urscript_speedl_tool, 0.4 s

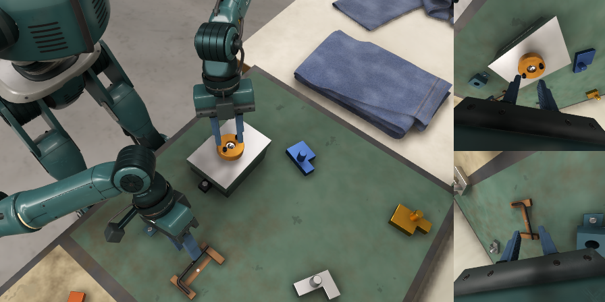R -25 695 224, 39 87 -31, -68 50 54, 36. L 51 627 436, 17 95 -27, 98 -15 9, 34. Base. Camera 746, 6 84 54, 100 -7 0

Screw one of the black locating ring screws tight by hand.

speedl(in_tool([0.000, 0.000, 0.000, 0.00, 0.00, 0.00]), a=5) # right
rq_move(172) # right
speedl(in_tool([-0.005, -0.007, 0.003, 0.00, 0.23, -1.94]), a=5) # left
rq_move(176) # left
set_base([0.000, 0.000, 0.000])
